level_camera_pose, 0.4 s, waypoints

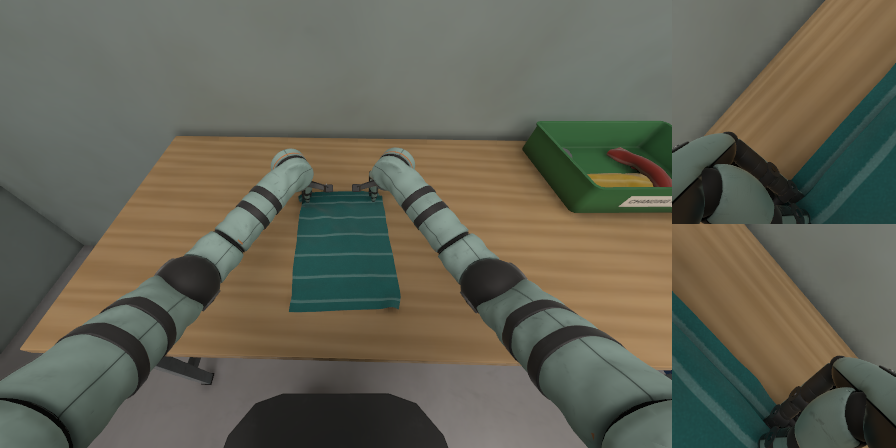R 108 528 525, 0 100 1, -2 -1 100, 0, tips 12 31 106, 18 42 105, 4 43 106. L -82 529 521, 0 100 0, 1 0 -100, 0, tips 13 -31 105, 18 -42 105, 2 -39 105. Base. Head 0 43. Camera 542, 0 78 62, 100 0 0
R527632381500600501498499600000t500500500i500500500m500500500 L479632380500600500501500400000t500500500i500500500m500500500 B500500500 E500500

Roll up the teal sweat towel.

R527627382499600507498493600000t504530487i497482491m500490495 L479627381500600506499506400000t503472487i497518491m502507496
